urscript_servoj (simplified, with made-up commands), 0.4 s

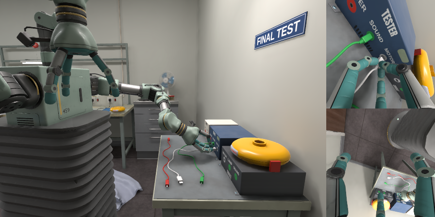R joints 126 55 -85 121 -106 138 110, 334 -259 351, 0 0 -100, 0 100 0, 142, tips 0 -82 147, 71 41 147, -71 41 147. L joints 82 31 -110 99 40 -83 -50, 676 180 53, 84 13 -53, 52 10 85, 6, tips 0 3 144, 15 -5 144, -13 -6 145. Torso joints 325. Base. Camera 602 -616 386, -19 97 -18, 98 19 -1
right: servoj([2.1978, 0.9593, -1.4770, 2.1041, -1.8425, 2.4061, 1.9232])
right: rq_move(0)
right: set_thumb([0.000, -0.082, 0.147])
right: set_index([0.071, 0.041, 0.147])
right: set_middle([-0.071, 0.041, 0.147])
left: servoj([1.4354, 0.5407, -1.9229, 1.7215, 0.6993, -1.4501, -0.8743])
left: rq_move(244)
left: set_thumb([0.000, 0.003, 0.144])
left: set_index([0.015, -0.005, 0.144])
left: set_middle([-0.013, -0.006, 0.145])
set_torso([0.325])
set_base([0.000, 0.000, 0.0000])

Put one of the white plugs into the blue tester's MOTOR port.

right: servoj([2.1968, 0.9583, -1.4786, 2.1017, -1.8438, 2.4056, 1.9214])
left: servoj([1.4352, 0.5362, -1.9233, 1.7007, 0.6944, -1.4299, -0.8859])
left: rq_move(243)
left: set_thumb([0.000, -0.009, 0.137])
left: set_index([-0.012, 0.002, 0.127])
left: set_middle([0.014, 0.003, 0.126])
set_base([0.000, 0.000, -0.0001])
